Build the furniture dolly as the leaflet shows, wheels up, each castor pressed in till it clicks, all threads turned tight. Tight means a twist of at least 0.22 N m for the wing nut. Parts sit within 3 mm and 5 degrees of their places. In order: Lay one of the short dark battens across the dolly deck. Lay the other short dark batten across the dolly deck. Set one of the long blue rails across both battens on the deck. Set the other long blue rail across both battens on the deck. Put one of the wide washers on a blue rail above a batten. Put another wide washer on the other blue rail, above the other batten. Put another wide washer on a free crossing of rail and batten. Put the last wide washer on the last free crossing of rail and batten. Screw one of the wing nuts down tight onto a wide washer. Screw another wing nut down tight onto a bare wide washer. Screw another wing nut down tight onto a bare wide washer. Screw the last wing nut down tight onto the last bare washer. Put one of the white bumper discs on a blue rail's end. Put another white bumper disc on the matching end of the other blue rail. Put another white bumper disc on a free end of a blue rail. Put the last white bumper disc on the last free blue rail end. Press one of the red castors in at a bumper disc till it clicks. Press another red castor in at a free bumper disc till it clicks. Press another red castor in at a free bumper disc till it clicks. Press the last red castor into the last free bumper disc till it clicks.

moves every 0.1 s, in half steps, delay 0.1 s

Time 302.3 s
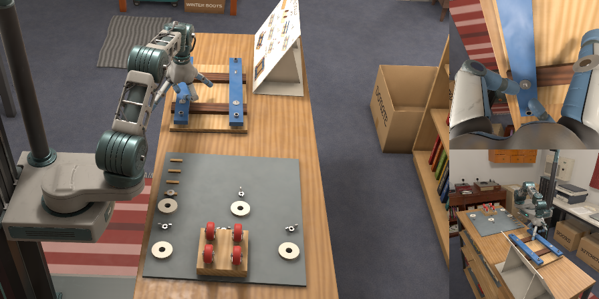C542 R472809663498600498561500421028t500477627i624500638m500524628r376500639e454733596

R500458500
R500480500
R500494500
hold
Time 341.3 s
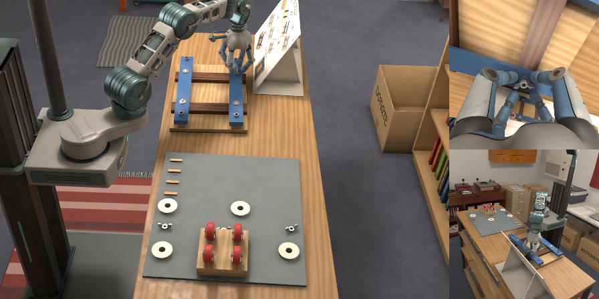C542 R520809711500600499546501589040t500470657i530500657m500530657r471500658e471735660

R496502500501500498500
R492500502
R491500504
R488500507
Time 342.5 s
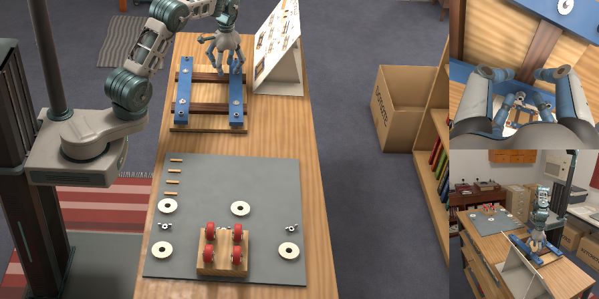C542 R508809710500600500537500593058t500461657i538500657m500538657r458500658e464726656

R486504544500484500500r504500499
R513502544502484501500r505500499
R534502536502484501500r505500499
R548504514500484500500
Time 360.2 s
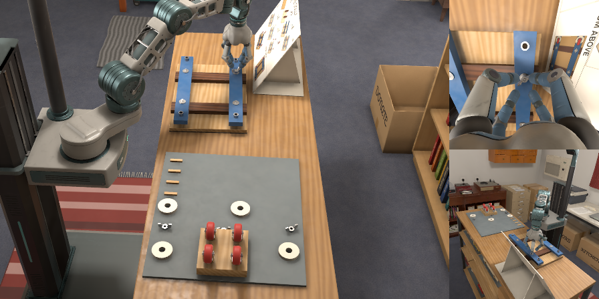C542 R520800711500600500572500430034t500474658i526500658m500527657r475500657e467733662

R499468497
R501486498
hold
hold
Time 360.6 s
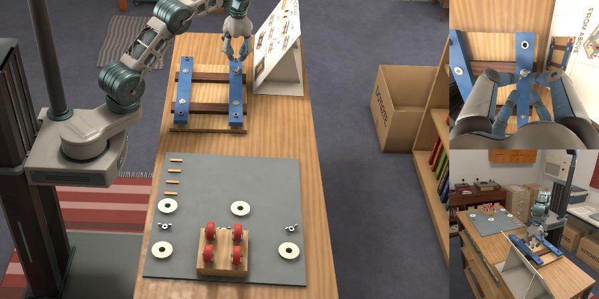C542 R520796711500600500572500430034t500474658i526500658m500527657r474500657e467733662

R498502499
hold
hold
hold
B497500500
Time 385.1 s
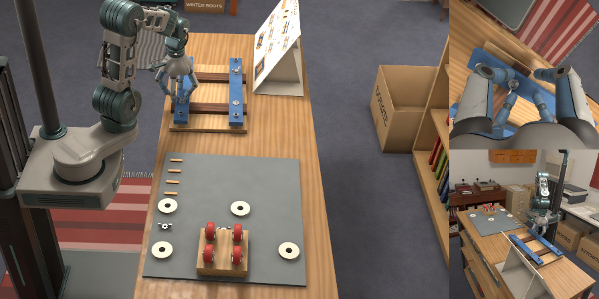C542 R468809665500600499516501599058t500462657i539500658m500538658r465500657e434707612

R455502466500484500500
R452502490500484500500
R459504516499486502500
R475504536499486502500r505500499
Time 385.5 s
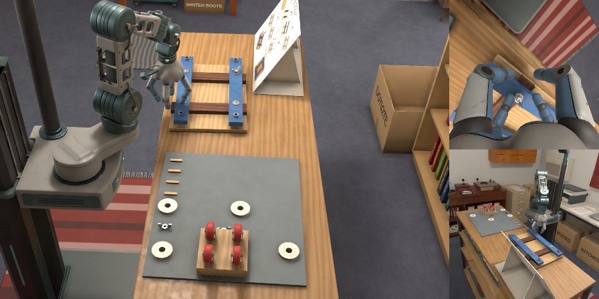C542 R459810660500600500505500600058t500462657i539500658m500538658r456500658e430707607

R499502547499484502500r506500499
R520502546500482500500r506500499
R539504532500484500500r503500500
R550504508500484500500
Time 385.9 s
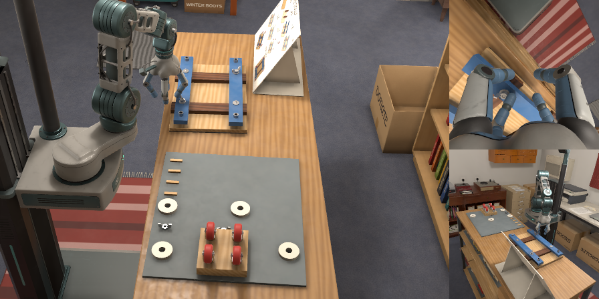C542 R460810668500600499493501600058t500462657i539500658m500538658r465500657e434708615

R543502478502484501500r497500501
R533504459503486499500r495500501
R533508471501492498500r494500501
R537514490r494500501
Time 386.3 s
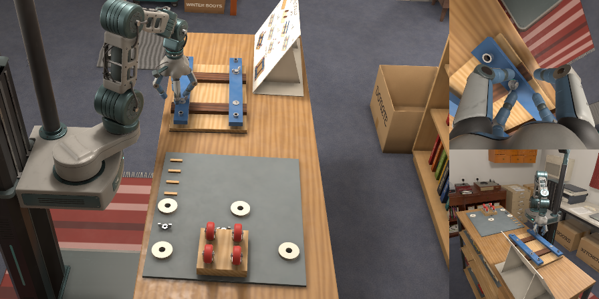C542 R468810664500600500482500598058t500462657i539500658m500538658r465500657e437708612

R525512502r495500501
R509506501r499500501
Rr501500500
hold
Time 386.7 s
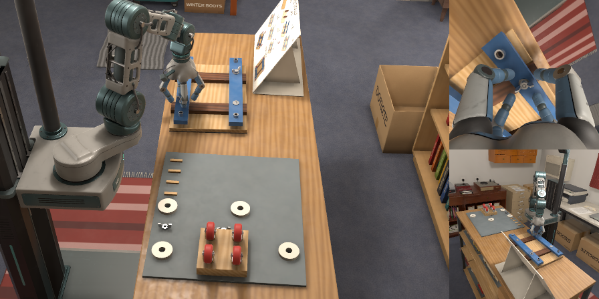C542 R472811664500600499482501598058t500462657i539500658m500538658r460500658e439708613

hold
hold
hold
hold
R500502500500490500500t500504501i495500500m500494500r505500500
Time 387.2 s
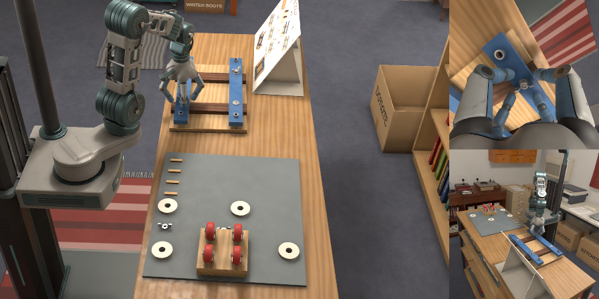C542 R472811664500600499482501598058t500462657i539500658m500538658r461500658e439708613

R500502500500478500500
R500504500502462501500t500505500i495500500r505500500
R498504499502452501500t500506500i495500500m500494500r505500500
R498504499500458500500t500506500i495500500m500494500r505500500
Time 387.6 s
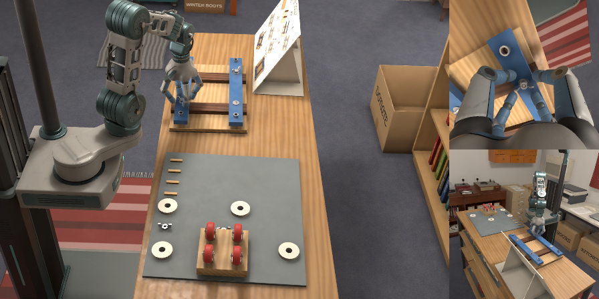C542 R472812664500600500458500591045t500468658i533500658m500532658r467500658e440708613

R498502499500472500500t500505500i495500500m500494500r505500500
R500502500500486500500t500506500i495500500m500494500r505500500
Rt500506500i495500500m500494500r505500500
Rt500506500i495500500m500494500r505500500
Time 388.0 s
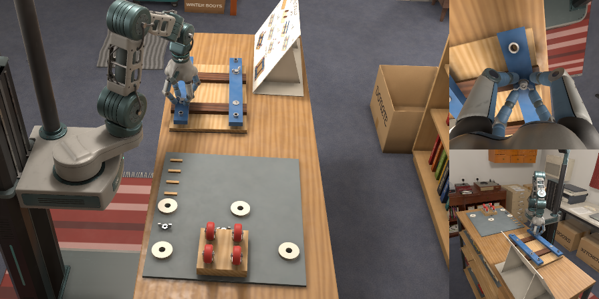C542 R472812664500600500446500584031t500475658i527500658m500525658r473500658e441709612

Rt500506500i495500500m500494500r505500500
Rt500506500i495500500m500494500r505500500
R500502500500502500500t500506500i495500500m500494500r505500500
R500502500500512500500t500506500i495500500m500494500r505500500
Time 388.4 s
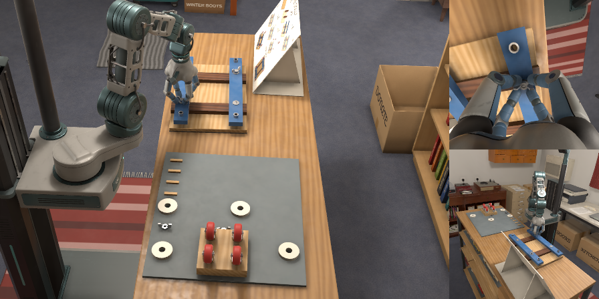C542 R472812664500600500447500585016t500482658i521500658m500518658r479500658e441709612

R500502500500528500500t500501500i495500500m500494500r505500500
R500502500500552500500t500500499i495500500m500499499r505500500
R500504500500574500500i495500500r505500500
R500504500500592500500t500505498i496500498m500493497r504500498
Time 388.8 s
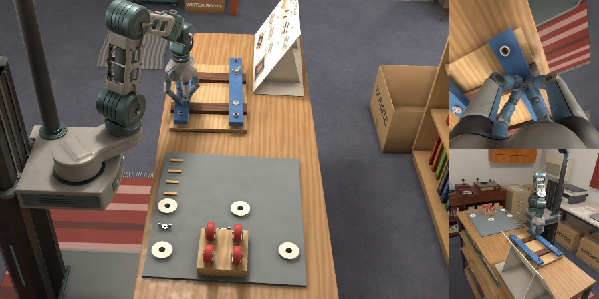C542 R472812664500600500480500598015t500483658i517500658m500516658r483500658e440708613

R500504500500602500500t500509497i491500495m500487495r509500495e479498510
R498504499500606500500t500512494i485500491m500482491r515500491
R498502499500608500500i485500491r515500491
R498502499500606500500t500511495i486500492m500482491
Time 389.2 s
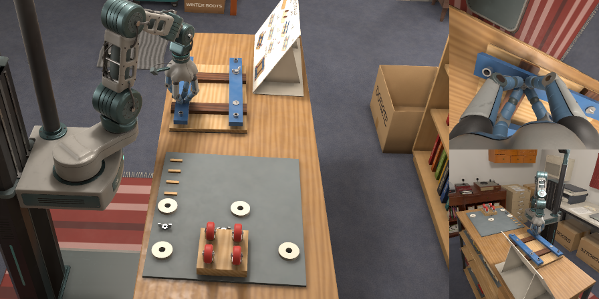C542 R472812664500600500554500584011t500485657i515500657m500515658r484500657e436708615

R498502499500606500500m500483491r515500492
R498502499499608502500t500510496
R498502499499606502500
R498502499500600500500
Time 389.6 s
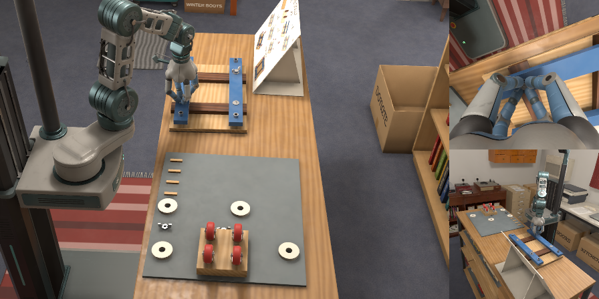C542 R472812664499600500597501522010t500485658i516500657m500515658r484500657e434708618

R498502499498590499500
R498502499500566500500
R498502499500542500500
R498502499500522500500
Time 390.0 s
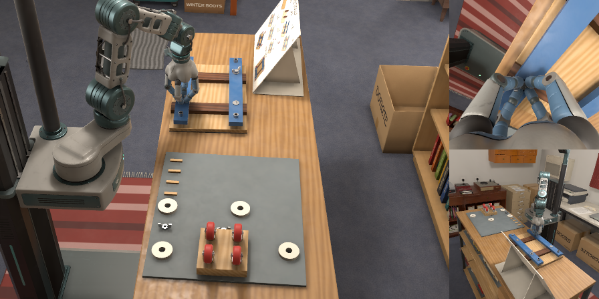C542 R472812664500600500597500474010t500486658i516500657m500515658r484500657e432708619

hold
hold
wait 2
R498502499500514500500
R498502499500528500500
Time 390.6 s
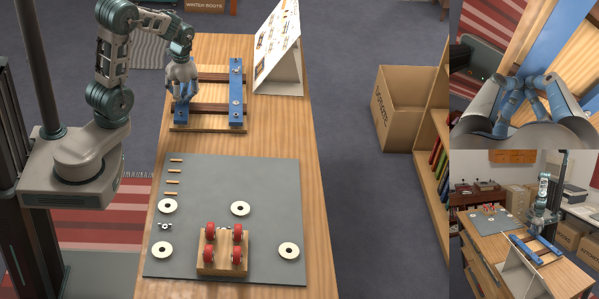C542 R472812664500600500596500471010t500486658i516500657m500515658r483500657e431708619

R498502499500546500500
R498502499499558502500
R498502499499552502500
R498502499500538500500
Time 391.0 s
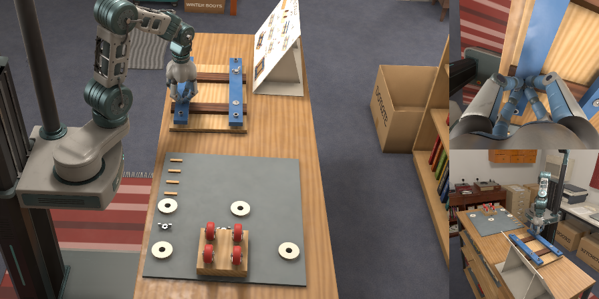C542 R472812664499600500582501443010t500486658i517500657m500515658r483500657e431708620

R498502499500522500500
Rt500509495i484501492m500483491r516501491
hold
Ri484501492r516501491
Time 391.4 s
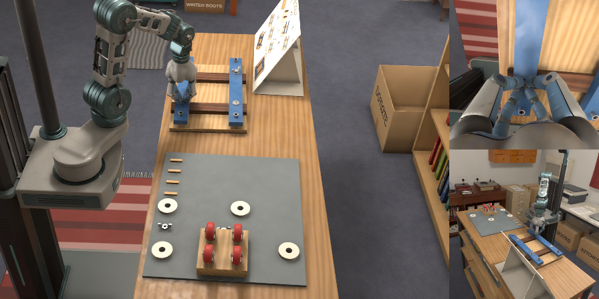C542 R472812664500600500576501435012t500485658i518500657m500515658r483500658e430708620

Ri484501492r516501491
Rt500509496i484501492r516501491
Ri484501492r516501491
Ri484501492r516501491
Rt500507497i488501494m500487494r513501494
Rt500502499i496500498m500496498r504500498
Rt500499500i501500500m500501500r499500500
Rt500497500i503500500m500503500r497500500
Rt500495500i505500500m500505500r495500500
Rt500488500i512500500m500512499r488500500
R500500500t500491500i513500500m500510499r487500500
Ri511500500m500506499r490500499
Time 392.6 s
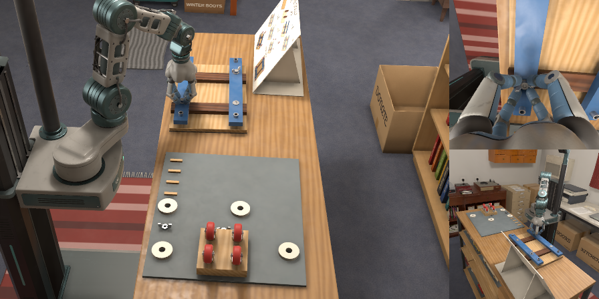C542 R472812664499600500575501434029t500476658i525500657m500523658r475500658e430708620

R500502500i501500500r499500500
Ri496500500r503500500
Rr504500500
Rr503500500
